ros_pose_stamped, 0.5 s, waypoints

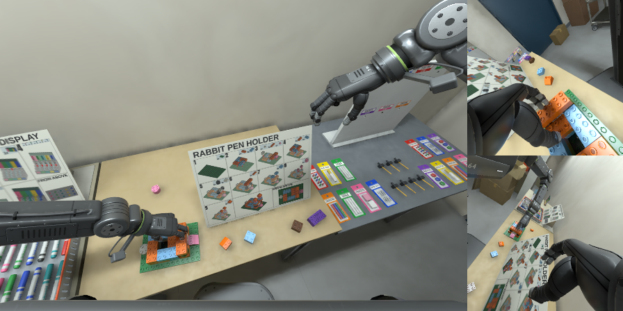R 448 -218 423, 0 0 -100, 6 100 0, 51, tips 13 8 105, 20 71 105, 6 71 105, -8 34 55, -18 33 50. L 289 193 92, -1 6 -100, -18 98 6, 50, tips 12 -8 104, 20 -71 105, 5 -71 105, -9 -34 53, -19 -34 48. Base. Head 0 52. Camera 128 0 701, 62 0 -78, 0 -100 0
right_pose: {position: {x: 0.4482, y: -0.2181, z: 0.4232}, orientation: {x: -0.032, y: -0.999, z: -0.002, w: 0.000}}
right_gripper: {position: 0.0512}
right_thumb: {thumb_x: 0.0128, thumb_y: 0.0075, thumb_z: 0.1046}
right_index: {index_x: 0.0196, index_y: 0.0712, index_z: 0.1051}
right_middle: {middle_x: 0.0055, middle_y: 0.0715, middle_z: 0.1053}
right_ring: {ring_x: -0.0084, ring_y: 0.0336, ring_z: 0.0554}
right_little: {little_x: -0.0181, little_y: 0.0326, little_z: 0.0499}
left_pose: {position: {x: 0.2891, y: 0.1927, z: 0.0924}, orientation: {x: 0.091, y: -0.995, z: -0.032, w: 0.002}}
left_gripper: {position: 0.0502}
left_thumb: {thumb_x: 0.0125, thumb_y: -0.0079, thumb_z: 0.1043}
left_index: {index_x: 0.0197, index_y: -0.0710, index_z: 0.1051}
left_middle: {middle_x: 0.0049, middle_y: -0.0705, middle_z: 0.1051}
left_ring: {ring_x: -0.0087, ring_y: -0.0343, ring_z: 0.0533}
left_little: {little_x: -0.0185, little_y: -0.0335, little_z: 0.0478}
base: {forward: 0.0000, left: 0.0000, turn_left: 0.000}
head: {pan: 0.000, tilt: 0.900}

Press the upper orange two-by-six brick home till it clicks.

right_pose: {position: {x: 0.4484, y: -0.2181, z: 0.4231}, orientation: {x: -0.032, y: -0.999, z: -0.001, w: 0.000}}
right_gripper: {position: 0.0515}
right_thumb: {thumb_x: 0.0130, thumb_y: 0.0077, thumb_z: 0.1046}
right_index: {index_x: 0.0204, index_y: 0.0718, index_z: 0.1054}
right_middle: {middle_x: 0.0055, middle_y: 0.0713, middle_z: 0.1052}
right_ring: {ring_x: -0.0084, ring_y: 0.0336, ring_z: 0.0556}
right_little: {little_x: -0.0175, little_y: 0.0328, little_z: 0.0491}
left_pose: {position: {x: 0.2879, y: 0.1992, z: 0.0733}, orientation: {x: 0.092, y: -0.995, z: -0.044, w: 0.006}}
left_gripper: {position: 0.0506}
left_thumb: {thumb_x: 0.0121, thumb_y: -0.0076, thumb_z: 0.1043}
left_index: {index_x: 0.0197, index_y: -0.0713, index_z: 0.1051}
left_middle: {middle_x: 0.0049, middle_y: -0.0708, middle_z: 0.1051}
left_ring: {ring_x: -0.0087, ring_y: -0.0343, ring_z: 0.0553}
left_little: {little_x: -0.0184, little_y: -0.0335, little_z: 0.0490}
head: {pan: 0.003, tilt: 0.903}
